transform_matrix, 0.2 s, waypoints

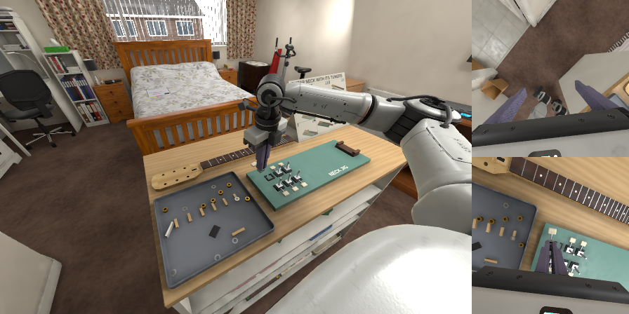R 453 -351 93, 8 -9 -99, 10 -99 9, 6. L 439 322 202, 0 0 -100, 74 -68 0, 128. Base. Camera 142 -47 466, 66 -42 -62, -54 -84 0
right matrix: 0.991 0.104 0.084 0.453 0.111 -0.990 -0.086 -0.351 0.074 0.095 -0.993 0.093; gripper: 0.006
left matrix: 0.676 0.737 -0.004 0.439 0.737 -0.676 -0.002 0.322 -0.004 -0.002 -1.000 0.202; gripper: 0.128
base: 0.000 0.000 0.000

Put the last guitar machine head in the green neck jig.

right matrix: 0.994 -0.062 0.088 0.442 -0.053 -0.993 -0.102 -0.382 0.093 0.097 -0.991 0.083; gripper: 0.000
left matrix: 0.676 0.737 -0.005 0.439 0.737 -0.676 -0.001 0.322 -0.004 -0.003 -1.000 0.202
